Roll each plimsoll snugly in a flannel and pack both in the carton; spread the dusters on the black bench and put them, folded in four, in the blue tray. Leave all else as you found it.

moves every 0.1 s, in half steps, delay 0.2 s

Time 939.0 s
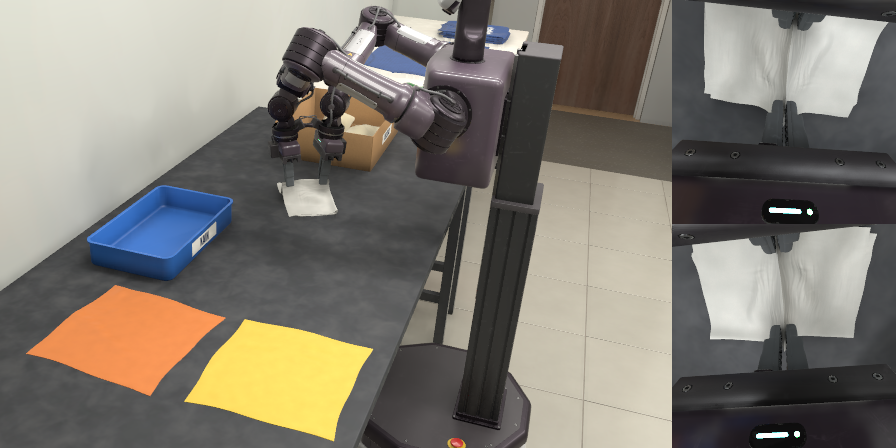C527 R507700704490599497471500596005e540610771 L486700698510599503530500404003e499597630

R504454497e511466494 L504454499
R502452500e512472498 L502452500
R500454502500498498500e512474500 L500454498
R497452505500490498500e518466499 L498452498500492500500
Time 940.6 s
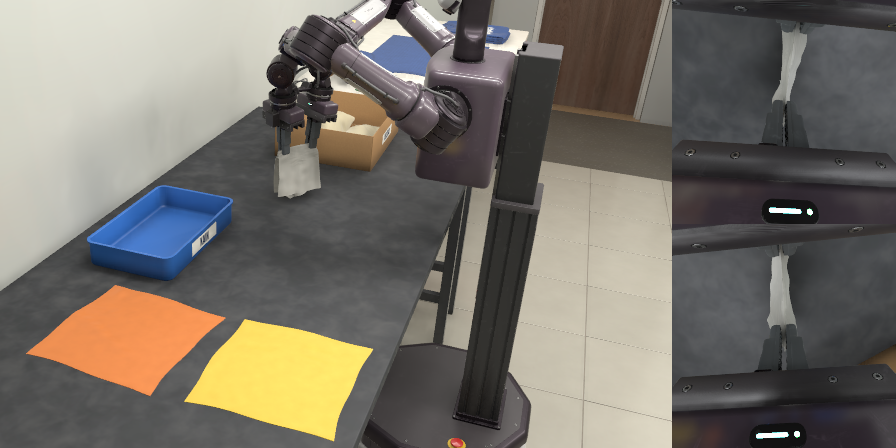C527 R498678710489599495432496573005e550590771 L482678697504599510568504427003e503588620

R480496512503472504500e501492496 L497498496501474504500
R480496512503472504500 L498498498503472504500
R478496510501472504500 L498496498503472504500
R478498510501474504500e494510499 L498498498502474502500
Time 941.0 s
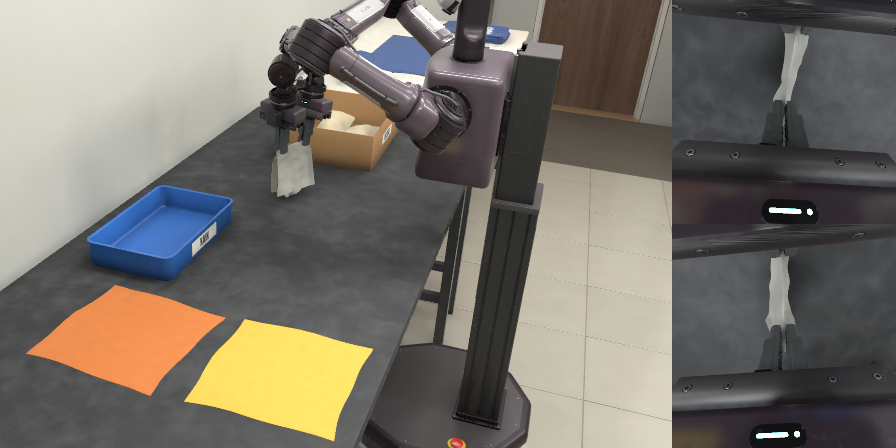C527 R493677713488599495417493555005e550589771 L481677696499599511583507445003e502589618

R480498512503474504500 L498498498502474502500
R485500509502480502500 L500498500502480502500
R489498504502486502500 L500498500502486502500
hold
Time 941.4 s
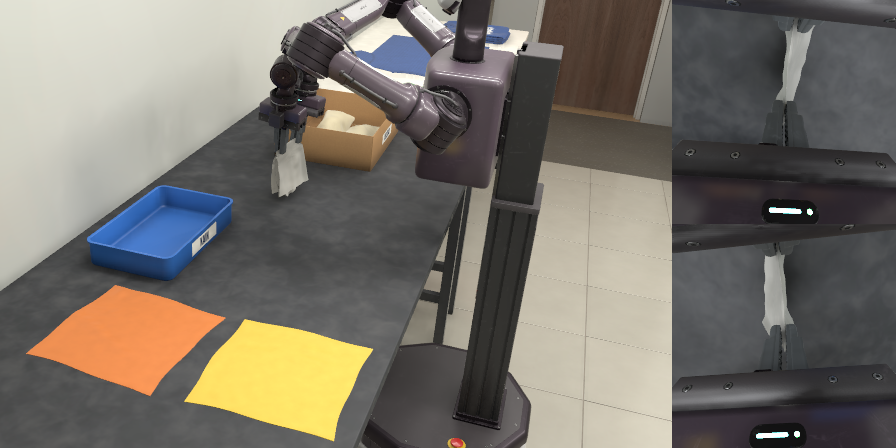C527 R488677716487599493407490536005e550589771 L480677696495599513593509464003e502591616

R500498500
hold
hold
hold
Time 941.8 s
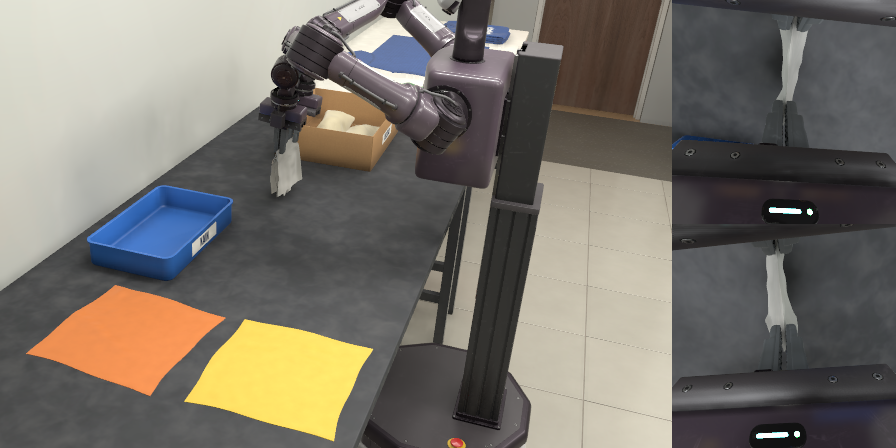C527 R486677717487599494405489530005e549589770 L479677696494599513595510470003e501591616

hold
L502498502
hold
hold
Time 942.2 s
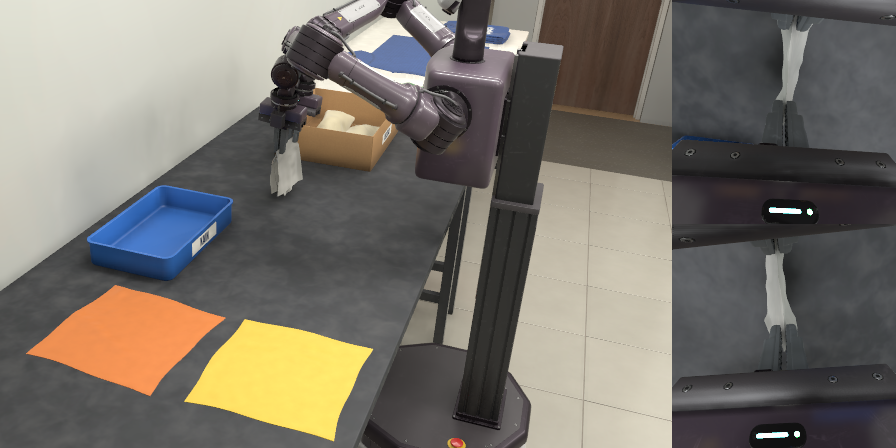C527 R486677717487599494405489530005e549589770 L479677696494599513595510470003e501591616

L504498499
hold
R502498502500498500500
R503490504506498497500 L503494504506500499500
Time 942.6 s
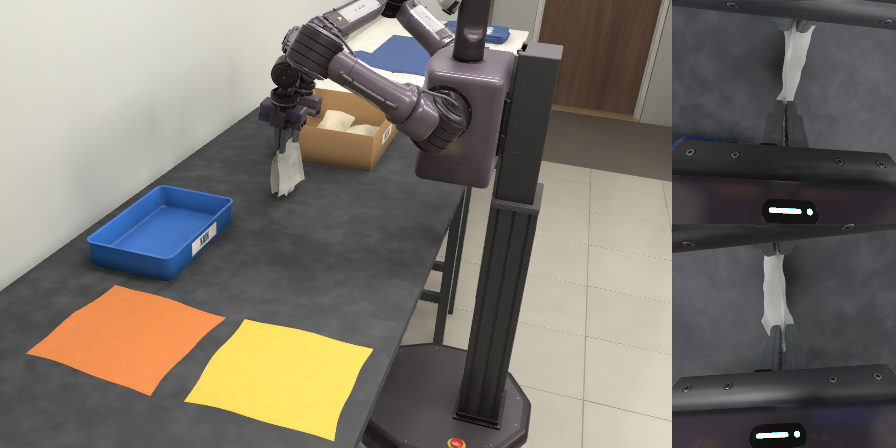C527 R486677717487599494405489531005e549589770 L479677696494599513595510469003e501591616

R503482507511500496500 L503492507512500498500
R506476509517500495500 L506492511517500495500
R507474513523500493500 L507492515523500493500
R509478513525500493500e492466438 L507494517525500493500e497520464
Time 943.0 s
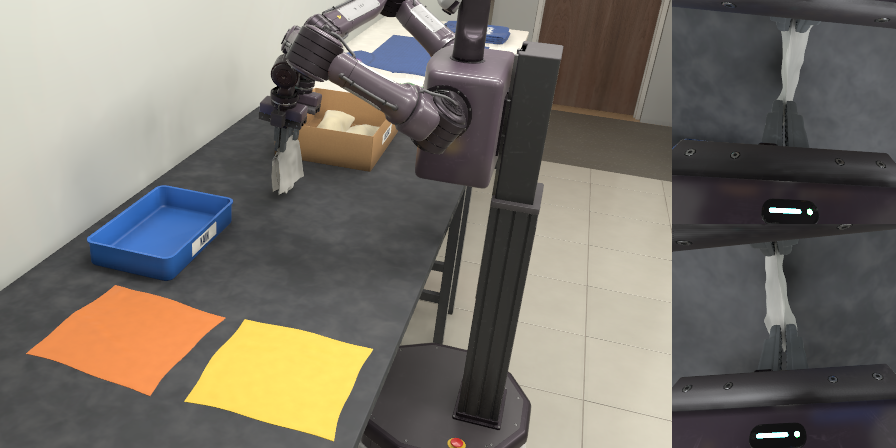C527 R486675718489599498405490530005e549587767 L480676697495598518595510470003e501592613

R507484513523500493500e497462431 L507496517523500493500
R507488515523500493500e499466429 L510498519523500492500
R507490515523500493500e496474427 L510502519523500492500
R505490515523500493500 L508504519523500493500
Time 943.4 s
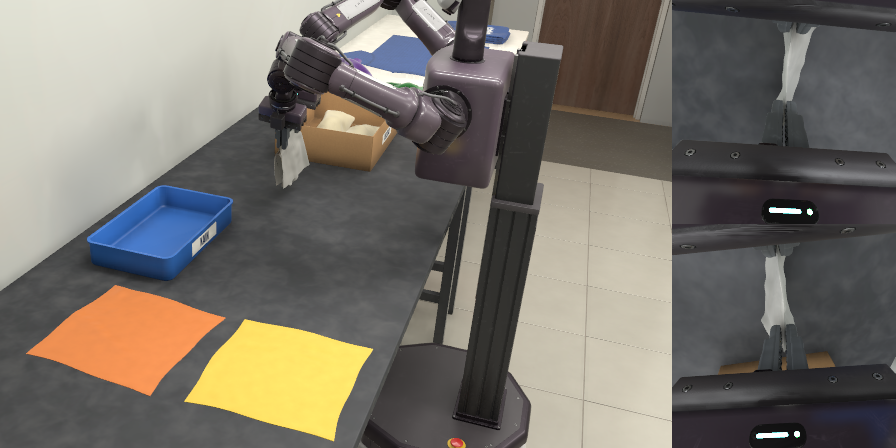C527 R487671720494599515405490528005e548580755 L481675701500594534595511472003e501596605

R505490515523500493500 L508506521525500493500
R507492515525500491500e483508444 L508508521525500493500
R507492513525500491500 L508510521523500493500
R507492513523500493500 L508512523523500493500
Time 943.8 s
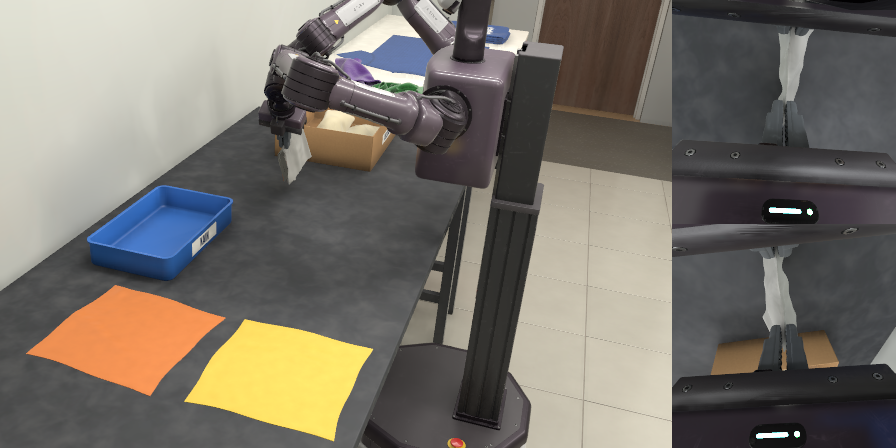C527 R488669724499595532404490526005e547576742 L482676705505586550596510474003e500604598

R507492513523498493500 L510514522523500493500
R508494511517500495500 L509512517517500495500
R505498507512500498500 L506508511511500496500
R503498506506500499500 L503504507508500498500
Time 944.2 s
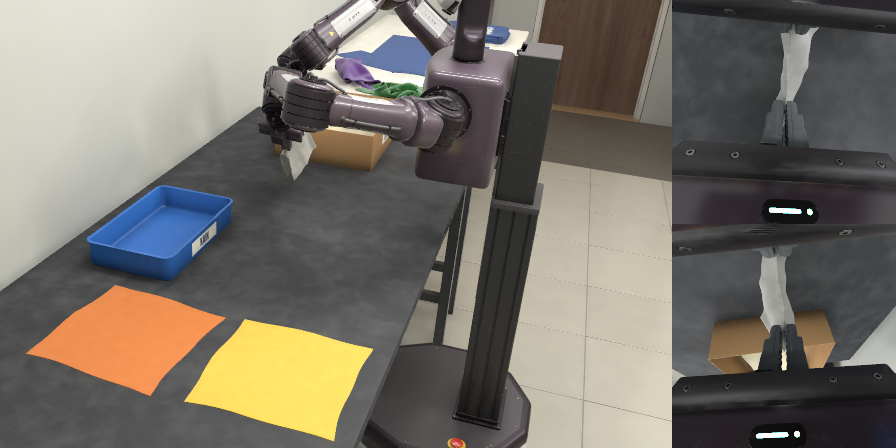C527 R489667726505587548403492524005e545578730 L484679710510576565596509475003e500612593

hold
hold
hold
hold
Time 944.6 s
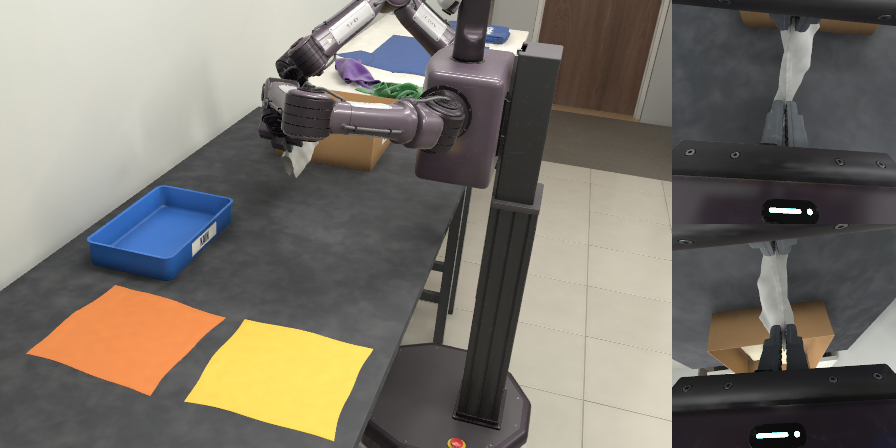C527 R489667727506584553403492524005e544578726 L484680711511571569597509476003e500615592

hold
R505500503
hold
hold
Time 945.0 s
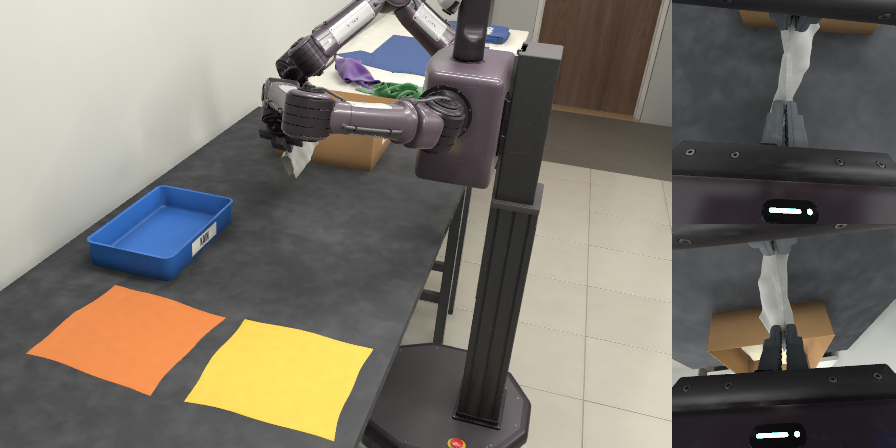C527 R489667727506584553403492524005e544578726 L484680711511571569597509476003e500615592

hold
hold
hold
L502498502498500500522
hold
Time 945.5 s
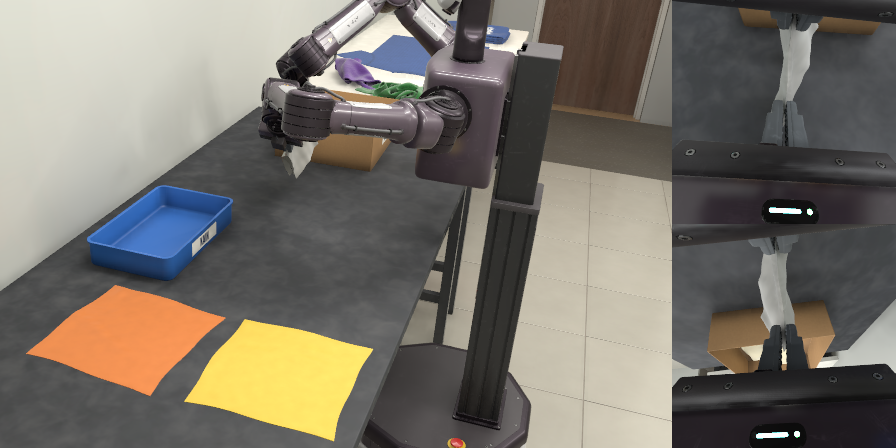C527 R489667727506584553403492524005e544578726 L484680711511571569597509476003e500615592

L502498502500500500500
hold
hold
L504500501
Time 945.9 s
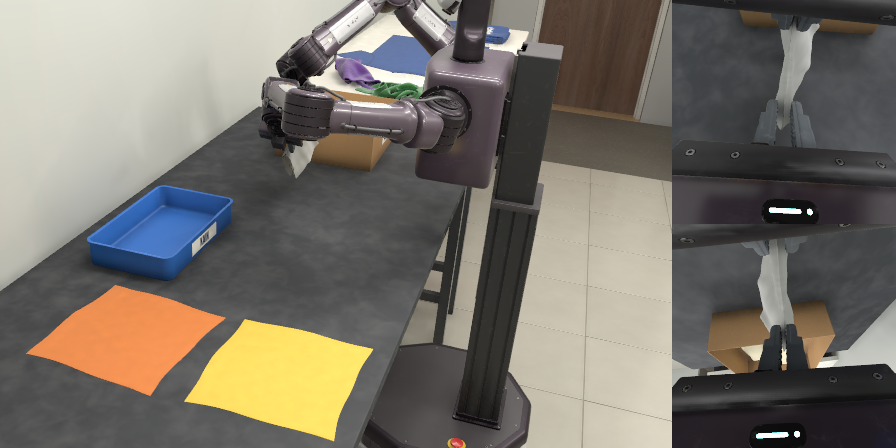C527 R489667727506584553403492524005e544578726 L484680711511572569597508476021e499615592

L504500501500500500527
hold
hold
hold
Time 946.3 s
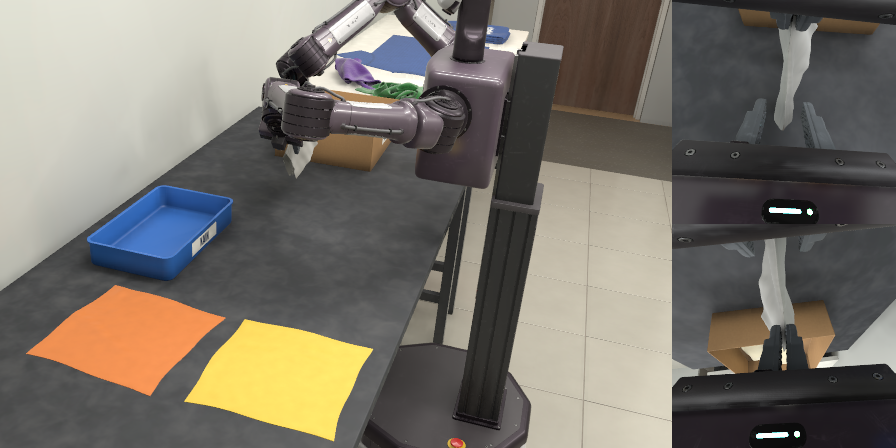C527 R489667727506584553403492524005e544578726 L484680711511571569597508476046e499615592

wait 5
L502498502
L503498504
hold
hold
hold
L503502506
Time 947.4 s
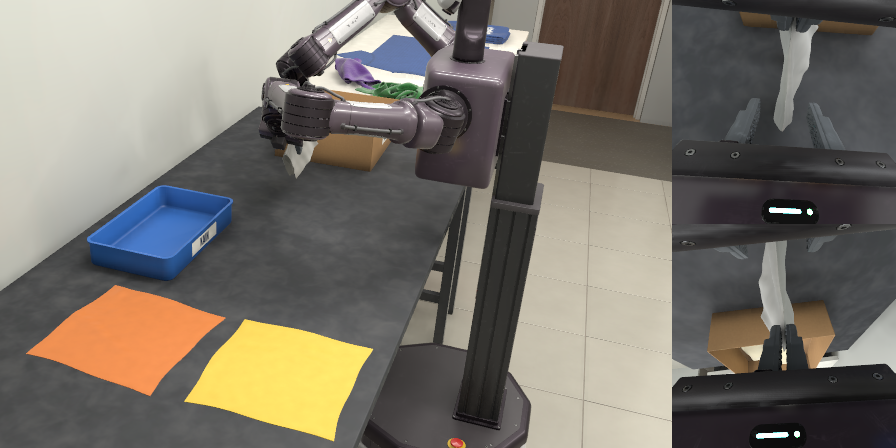C527 R489667727506584553403492524005e544578726 L484680711511571569597508476052e499615592

L504506509
L504510511
L505512513
L504510511
L503506507
